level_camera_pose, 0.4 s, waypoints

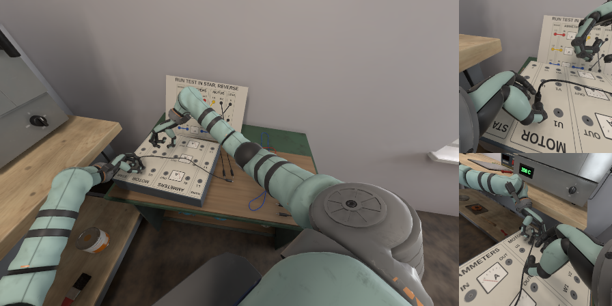R -205 438 389, 2 88 -47, -100 0 -6, 12, tips 14 22 90, 14 57 92, 5 37 63. L -297 510 361, 70 66 29, 39 -1 -92, 11, tips 14 -23 90, 14 -56 92, 5 -37 62. Base. Head -36 41. Camera 612, 7 75 66, 100 -9 0
R449610347502588453400500494012t500500500i500500500m500500500 L426627340570566529539499408011t500500500i500500500m500500500 B500500500 E500500

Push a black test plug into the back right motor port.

Ri499500500m500500499 L426628340570566529539499408010i500501500m499500501
